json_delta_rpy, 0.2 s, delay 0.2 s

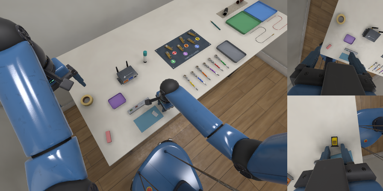R 355 -284 814, 1 -1 -100, -92 38 -1, 36. L 594 -18 1100, 0 0 -100, 0 -100 0, 94. Base. Camera 274 -39 1491, 28 -31 -91, -77 -64 -1

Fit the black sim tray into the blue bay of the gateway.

{"right": {"position": {"x": 0.8, "y": -0.8, "z": -0.3}, "rotation": {"roll": 0.0, "pitch": 0.1, "yaw": -2.5}}}
